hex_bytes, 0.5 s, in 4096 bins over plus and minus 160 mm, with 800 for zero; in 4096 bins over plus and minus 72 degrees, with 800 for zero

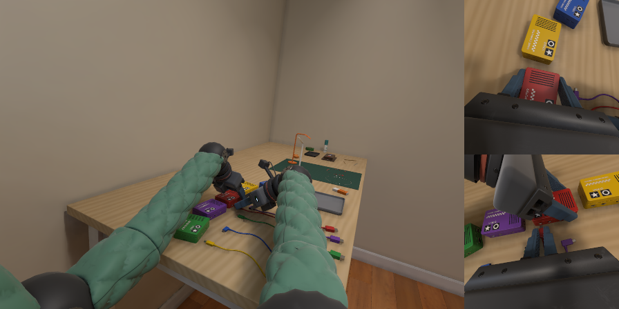R 56 338 737, -65 61 47, 58 0 81, 10. L 39 338 821, 39 75 53, 81 -1 -58, 63. Camera 360, 2 23 97, 100 -9 0

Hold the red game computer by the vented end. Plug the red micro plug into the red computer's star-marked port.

8177FC82D800800800FFF8007FF80080080080083B
